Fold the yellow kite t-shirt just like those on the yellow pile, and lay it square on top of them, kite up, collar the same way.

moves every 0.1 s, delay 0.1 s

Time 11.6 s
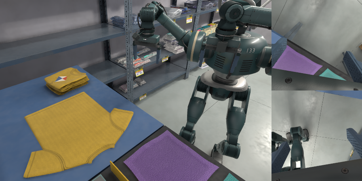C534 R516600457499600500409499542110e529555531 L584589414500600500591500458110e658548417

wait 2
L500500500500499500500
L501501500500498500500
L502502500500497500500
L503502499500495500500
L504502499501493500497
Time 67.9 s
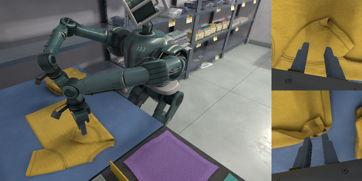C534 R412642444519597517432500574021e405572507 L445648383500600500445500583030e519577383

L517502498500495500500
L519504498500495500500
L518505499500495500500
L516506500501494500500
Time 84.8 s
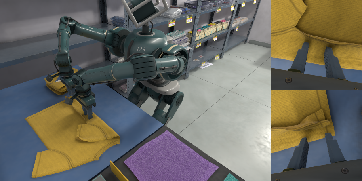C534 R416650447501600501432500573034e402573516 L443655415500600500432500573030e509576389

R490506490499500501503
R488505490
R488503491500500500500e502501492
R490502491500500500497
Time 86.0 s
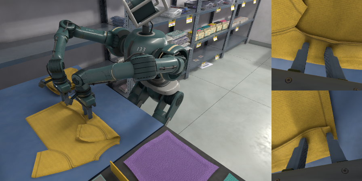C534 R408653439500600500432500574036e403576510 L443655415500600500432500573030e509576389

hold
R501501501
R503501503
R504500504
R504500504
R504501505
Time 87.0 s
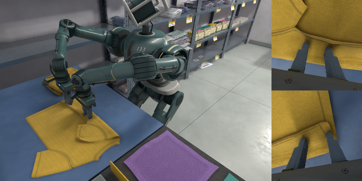C534 R411654442500600500432500574036e402575512 L443655415500600500432500573030e509576389

hold
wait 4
R500501500
L500501500
R500502500
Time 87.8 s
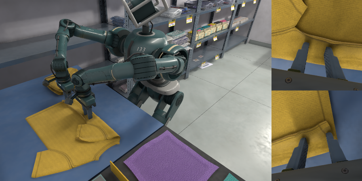C534 R411654443500600500432500574036e402575513 L443655415500600500432500573030e509576389

R500502500
R500502500
R500502500
hold
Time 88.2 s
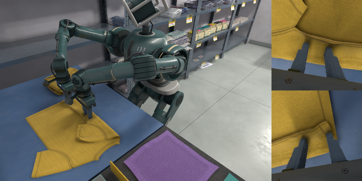C534 R411655443500600500432500574036e402575513 L443655415500600500432500573030e509576389

R501502500 L501501500
R502502501 L502501501
R503502503 L503501503
R505501505 L505501504
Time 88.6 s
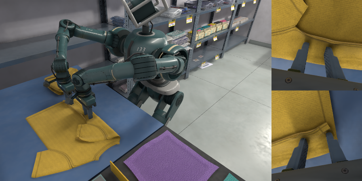C534 R412655443500600500432500574036e402576513 L443655415500600500432500573030e509576389

R507501507 L506501506500501500500
R509501508500501500500 L508501507
R509502509 L509501508500501500500
R510501510500501500500 L510501509
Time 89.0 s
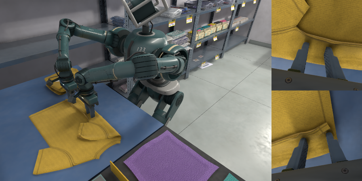C534 R415655446500600500433500574036e402575514 L446655418499600500433499574030e510575388

R511501510 L510501509500501499500
R511501510500501500500 L510501509
R510501510 L510501509501501500500
R510501510500501499500 L510501509501501500500
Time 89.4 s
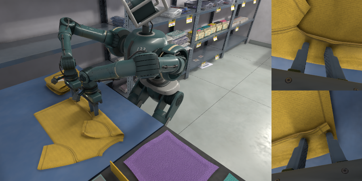C534 R419655450499600500434500575036e401574517 L450655422500600500434500575030e512573388

R510501510500501499500 L510501508500501500500
R511501510500501500500 L509501508
R511501510500501500500 L509501508500501499500
R510501509 L510500509500502499500
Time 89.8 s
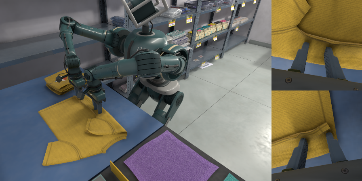C534 R423655454500600499435500576036e401573520 L454655425500600500435500576030e513572388

R510501509500501499500 L510501509
R511501510 L510501509500501500500
R510501509500501500500 L509501508
R508501508 L508501507
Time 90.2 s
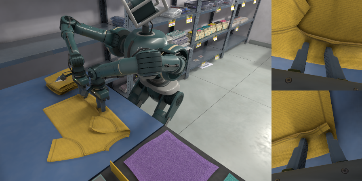C534 R428655458500600499436501576036e401573522 L458655429500600500436500577030e514571388

R507501506500501500500 L506501506
R505501505 L504501504500501500500
L502501502
R501501501
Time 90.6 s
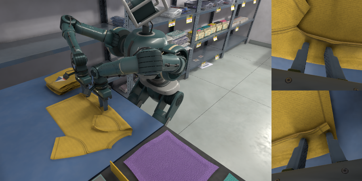C534 R430655460500600499436500577036e401572523 L460655431500600500437500578030e514570388

hold
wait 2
R500499500 L500498499
R499495499501499499500 L499494498501502500500
R498489498501498499500 L497486496501504500500
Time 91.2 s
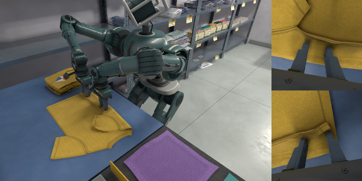C534 R430655460500600499436500577036e401572524 L460655431500600500437500578030e515570388

R497484498500497500500 L496481493500505500500
R496483497500495500500 L495482490500507499500
R495486496501493500500 L494487488500511499500
R492490494501490500500 L492491484500514499500
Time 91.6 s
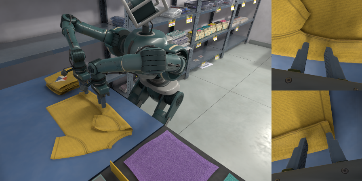C534 R429648459500600500432500573036e401570525 L458648427501600501445500583030e517569387

R491493493500488500497 L491493482500516499500
R489495492500486500500 L489494480500518498500
R488496492500485500500 L488495479500519498500
R487496492500485500500e500501497 L488496478500519498500
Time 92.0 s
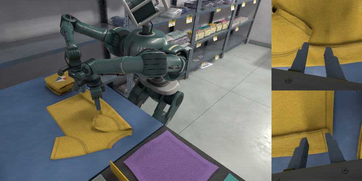C534 R425646456500600501420500560033e401571524 L454645420503600500466500594030e518571386

R487496491500485500500e500500496 L488496477500519499500
R487496490500485500500 L487496477500519499500
R487498490500485500500 L487497477500519499500
R486498491500486500500 L487498477500519498500
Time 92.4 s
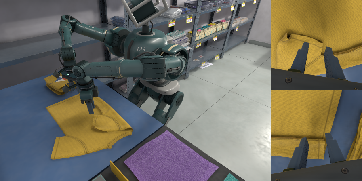C534 R419644452500600501409500540033e401572523 L449643410505600500493500600030e517574385

R485498491500486500497 L488498477500519498500
R486499491500485500500 L488499477500520499500
R486499490500485500500 L487499477500520499497
R486499490500485500500 L487499477500519498500
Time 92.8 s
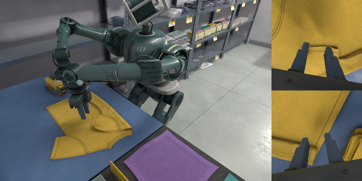C534 R413643448501600501402500520030e400574521 L444642400507600499522500598030e514577385

R486500490500485500500 L487499478499519498500
R486500490500485500500 L488500477499519499500
R486500490500485500500e501502493 L488501477499519499500
R484500490500485500500e501503492 L487501475499519499500
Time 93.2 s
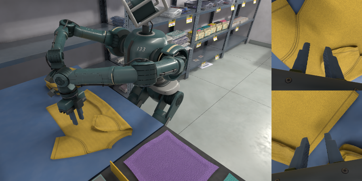C534 R407643444501600501400501498030e400577518 L439642390508600496547500588027e510580387

R483500489499485500500e501504491 L486501475498520499500
R482502488500485500500 L485501473498520499500
R483502488500485500500 L485502473498519499500
R483502488500485500500 L486503473498519499500
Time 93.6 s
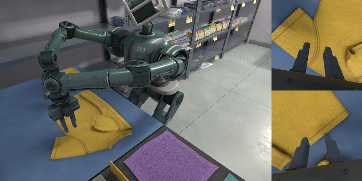C534 R400643439501600501403501476030e401578514 L433642380508599492570500571027e504584389

R483503488500486500500 L486504474498519499500
R484504489500485500500 L487504476498520499500
R485504490499485500500 L488505479499520499500
R489505492499486500500 L490505483499519499500
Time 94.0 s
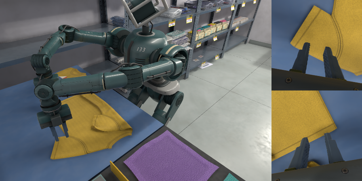C534 R393645434501600501410501456030e401582508 L427644369507599488587500549027e498588394

R492505494500487500500 L492506487498517499500
R495505496500488501500 L495506492498515499500
R497505498500489501500e501500497 L497507495499514499500
R499510500500492500500 L499510498499511500500
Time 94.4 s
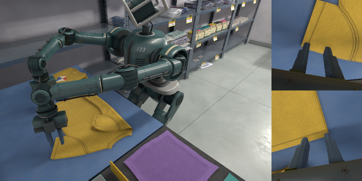C534 R390647432500600501420501440030e402585505 L425646364505599484596500527027e493592398

R500513500500494500500 L500514500500508500500
R500513501500496500500 L500513500500505500500
R500508500 L499509500500504500500
R500504500500499500500 L500504500
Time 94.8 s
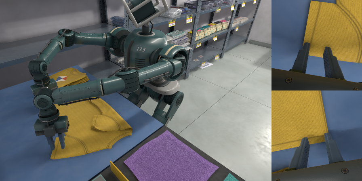C534 R390652432500600501425501434030e401586505 L425652364503599484599499516027e494594396

hold
hold
hold
R500502500 L499501500
R500503500 L498503500
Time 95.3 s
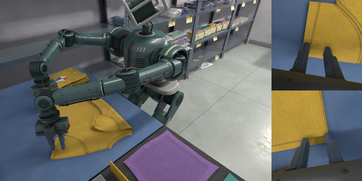C534 R390652432500600501426501433030e401587505 L425652364503599483599500515027e495594396

R500505500499500500500 L497505500
R500505500 L497505499
R500505500 L498505499
R500504500 L498504500
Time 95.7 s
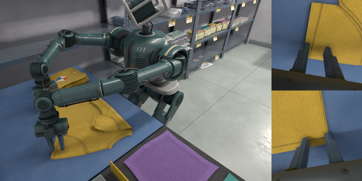C534 R390654432500600500426500433030e401588505 L424654364503599483599500515027e493596397

L499502500
hold
L500500500499499500500
L500500500
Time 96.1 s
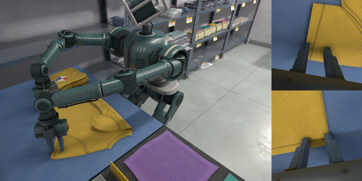C534 R390655432500600500426500433030e401588505 L423655364503599483599500515027e492597398

hold
hold
hold
R500501500 L500501500
R500502500 L500502500
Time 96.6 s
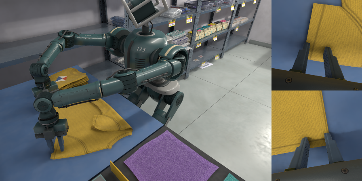C534 R390655432500600500426500433030e401588505 L423655364503598483599500516027e492596398

R500504500 L500503499
R500504500 L500504499
R500504500 L500504500
R500505500 L500505500
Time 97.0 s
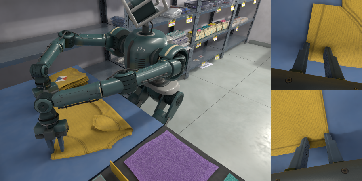C534 R390656432500600500426500433030e401589505 L423655363503598483599500516027e492597398

hold
L500504500
hold
hold
L500505499
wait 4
R500504500500500500494 L500504500500500500497
R501504501 L501505500
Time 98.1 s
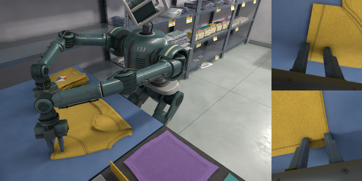C534 R390656432500600500426500433030e401589505 L423655363502598483599500516027e492597398

R501505501500500500490 L502505500500500499494
R501505501 L503504500
R502505502500500500495 L503505500501500499495
R502504502 L504505500
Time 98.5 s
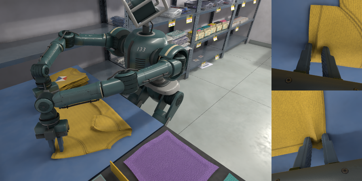C534 R391656432500600499426500433020e401589506 L424655364502598482599500516019e493596397

R502504502500500500495 L504505500500500500495
R502504502 L503504500
R502504502500500500495 L503504500500500499495
R502505503501500500495 L504505501501500499495
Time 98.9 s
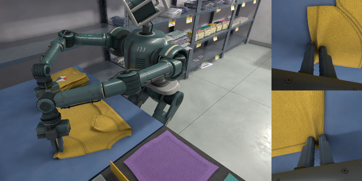C534 R392656433500600499426499433010e400589507 L425655364502598482599501516010e495595395

R502504503 L504505501
hold
L502505500
R500505501500500499490 L502505500500500499490
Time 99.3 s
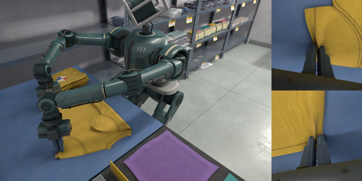C534 R392656434500600500426499433005e400588507 L426655364502598483599501516004e497595394

hold
hold
R500504501501501500500 L501504500501501499500
L501503500
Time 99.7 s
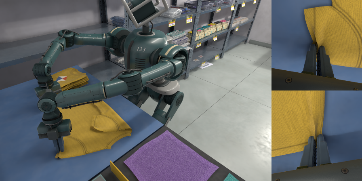C534 R392656434500600499426499433004e400588507 L426655364502598482599501516004e497595394

R500503501501500500500 L501501500
L501498500
R500501501501500500500 L501495501500500499500
R501500501 L501491501
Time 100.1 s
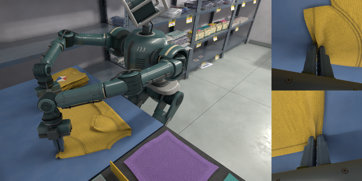C534 R392656434500600500425500433004e400588507 L426655364503599483599500515004e497595394

R501499501 L501489502
R501497501499500501500 L503487502500499501500
R501496501 L504487504500498502500
R502496501498500502500 L505486505500497503500
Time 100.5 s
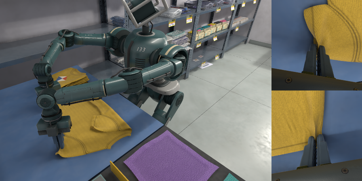C534 R393655434499600500425500433004e400588508 L427651365503599483599500515004e498592393

R502496501497500503500 L507486505500496504500
R502495502497500504500 L508487506501495505500
R502495502497500504500 L509487507501494505500
R502496502496500505500 L509488508501494506500
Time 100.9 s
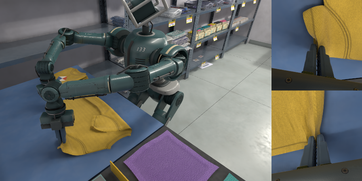C534 R394653435496600497425494434004e399586510 L430645367498599483598505520004e505587388

R502497503496500505500 L510488509500493507500
R503496503495500505500 L511489510500492508500
R504496503495500506500 L511489511500492508500
R504496503494500506500 L512490511500491508500
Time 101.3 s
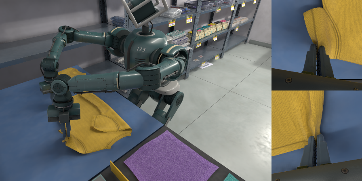C534 R395652436488599490426485434004e399584515 L434640371490598482594515530004e515583383

R504497503494500507500 L513491511499491509500
R503497503494500507500e500492511 L514492511499490509500
R504497503494499507500 L514493512499490509500
R504497503494499507500 L514494512498489510500
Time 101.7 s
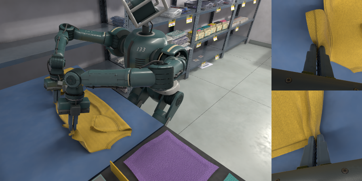C534 R396650437479596482428472436004e398582520 L439636375480596479587527542004e525579380

R504498504494500507500 L515495513497489510500
R505498504494500507500 L515496513497489510500
R505498504493500507500 L515497513496488509500e515490500
R504498503493500507500 L515497513496488509500
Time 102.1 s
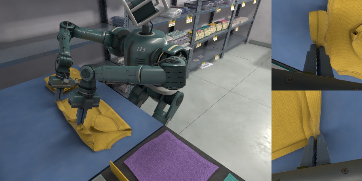C534 R398649439469591473432459439004e398580524 L445634381471591471574541553003e534577378

R504499504494500507500 L515498513495488508500
R504499504494500508500 L515500512495488508500
R504500504494500508500 L514501513495488508500
R504500504494500507500 L514502513495488507500
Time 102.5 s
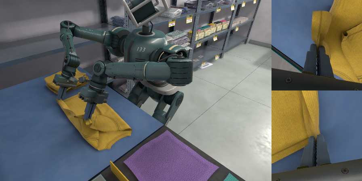C534 R400648440460585465437447444004e398580527 L452633386466585459559553561003e538573378

R504501503495500506500 L514503512494489506500
R504501503495500506500 L514504512493489506500
R504501503495500506500 L514505511494489505500
R504501503495500506500e499502501 L513506511494490504500
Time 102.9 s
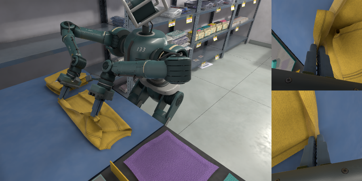C534 R402649442452577458442437448004e397582529 L458634391466577446543564564003e536572379

R503501503495500505500e500501500 L512507510494490503500
R503501503496500505500 L511508510494491503500
R503502503496500505500 L510509509495491502500
R503503502497500504500 L510510509496492502500
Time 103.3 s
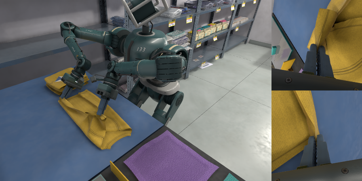C534 R403649443446570453448429453004e397583529 L463637396470570435530571563003e529572381

R503503502497500503500 L509511508496493501500
R503502502498499502500 L508511507497494501500
R502503502 L507512506498495501500e486504504
R501503501499500501500 L507512505499496501500e488504504
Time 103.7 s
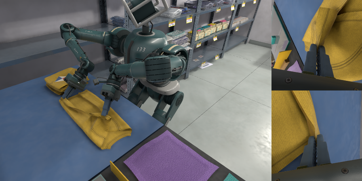C534 R404650444444566450451424456004e396585529 L467641399476566429522575562003e521574383

R501504501 L505513504
R501503501 L504513503500499500500
R501503501 L503512502
R501503500 L502509502
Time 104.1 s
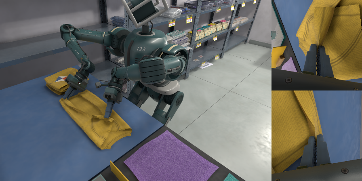C534 R405651445443565449452424457004e396586528 L469647401478565427519576562003e516577384

L501507501500499500500
R500502500 L500506500
L500505500
hold
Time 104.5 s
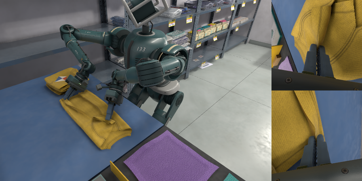C534 R405652445443565449452424457004e396587528 L469650401479565427518576562003e515579384

L500501500
hold
hold
R499499499500500500510 L500498499500500500510
R498497498500500500518 L499497498500500500518
